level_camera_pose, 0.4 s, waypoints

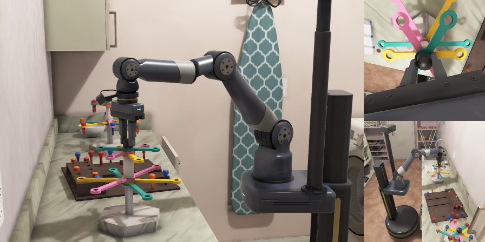R -166 359 1509, 0 100 -1, -68 0 73, 31. Base. Camera 633, 0 19 98, 100 0 0
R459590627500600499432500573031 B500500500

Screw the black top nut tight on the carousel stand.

R459590627500600499432501573046
